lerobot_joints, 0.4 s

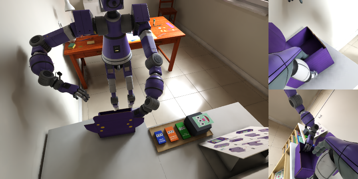R joints 42 78 -41 102 132 -47 -73, 417 -271 1003, 14 31 -94, 39 86 34, 77, tips 15 1 124, 21 93 125, 4 93 125, -13 94 122. L joints 73 11 -67 35 -83 65 96, 541 44 826, -1 0 -100, 4 100 0, 5, tips 18 -50 122, 21 -69 125, 4 -70 124, -13 -70 121. Torso joints 504. Base. Camera 979 -36 1644, -66 12 -75, 19 98 -1
{"right_j1.pos": 42.2, "right_j2.pos": 78.4, "right_j3.pos": -41.2, "right_j4.pos": 101.8, "right_j5.pos": 131.5, "right_j6.pos": -47.5, "right_j7.pos": -73.2, "right_grip.pos": 80, "right_thumb_x.pos": 14.9, "right_thumb_y.pos": 0.8, "right_thumb_z.pos": 124.2, "right_index_x.pos": 20.6, "right_index_y.pos": 92.8, "right_index_z.pos": 125.2, "right_middle_x.pos": 4.1, "right_middle_y.pos": 93.1, "right_middle_z.pos": 125.3, "right_ring_x.pos": -12.8, "right_ring_y.pos": 93.5, "right_ring_z.pos": 122.0, "left_j1.pos": 73.0, "left_j2.pos": 11.1, "left_j3.pos": -66.7, "left_j4.pos": 35.1, "left_j5.pos": -82.8, "left_j6.pos": 65.0, "left_j7.pos": 95.6, "left_grip.pos": 5, "left_thumb_x.pos": 17.6, "left_thumb_y.pos": -49.9, "left_thumb_z.pos": 122.0, "left_index_x.pos": 21.0, "left_index_y.pos": -69.2, "left_index_z.pos": 124.7, "left_middle_x.pos": 4.0, "left_middle_y.pos": -69.7, "left_middle_z.pos": 123.9, "left_ring_x.pos": -12.8, "left_ring_y.pos": -69.7, "left_ring_z.pos": 121.0, "t1.pos": 504.4, "forward.pos": 0.0, "left.pos": 0.0, "turn_left.pos": 0.0}

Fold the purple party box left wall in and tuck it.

{"right_j1.pos": 42.2, "right_j2.pos": 78.4, "right_j3.pos": -41.2, "right_j4.pos": 101.8, "right_j5.pos": 131.5, "right_j6.pos": -47.4, "right_j7.pos": -73.2, "right_grip.pos": 80, "right_thumb_x.pos": 14.9, "right_thumb_y.pos": 1.7, "right_thumb_z.pos": 124.3, "right_index_x.pos": 20.7, "right_index_y.pos": 92.2, "right_index_z.pos": 125.6, "right_middle_x.pos": 3.7, "right_middle_y.pos": 92.6, "right_middle_z.pos": 125.4, "right_ring_x.pos": -12.7, "right_ring_y.pos": 93.7, "right_ring_z.pos": 122.0, "left_j1.pos": 72.8, "left_j2.pos": 11.1, "left_j3.pos": -66.8, "left_j4.pos": 35.1, "left_j5.pos": -83.0, "left_j6.pos": 64.7, "left_j7.pos": 95.8, "left_grip.pos": 11, "left_thumb_x.pos": 17.4, "left_thumb_y.pos": -46.4, "left_thumb_z.pos": 122.3, "left_index_x.pos": 21.1, "left_index_y.pos": -71.8, "left_index_z.pos": 124.8, "left_middle_x.pos": 3.9, "left_middle_y.pos": -73.7, "left_middle_z.pos": 124.1, "left_ring_x.pos": -12.9, "left_ring_y.pos": -73.4, "left_ring_z.pos": 121.1, "t1.pos": 504.2, "forward.pos": 0.0, "left.pos": 0.0, "turn_left.pos": 0.0}
